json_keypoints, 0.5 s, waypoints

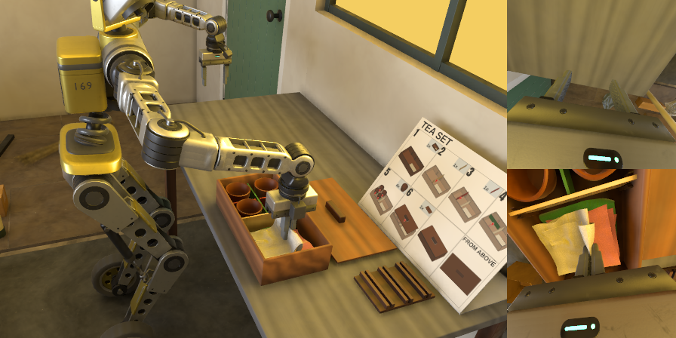R 354 -540 62, 0 0 -100, 100 4 0, 3. L 394 282 117, 0 0 -100, -100 -4 0, 70. Base. Camera -58 -1337 803, 31 79 -53, 94 -32 7
{"right": {"points": [354.0, -540.4, 181.9, 342.6, -540.5, 61.9, 365.0, -539.5, 61.9]}, "left": {"points": [393.3, 282.2, 237.2, 348.8, 280.6, 117.0, 438.7, 284.3, 117.4]}, "base": [0.0, 0.0, 0.000]}

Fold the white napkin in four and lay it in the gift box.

{"right": {"points": [369.2, -539.3, 173.8, 359.3, -540.1, 53.7, 379.8, -539.2, 53.8]}, "left": {"points": [393.6, 282.6, 237.0, 349.1, 280.9, 116.8, 439.0, 284.6, 117.1]}}
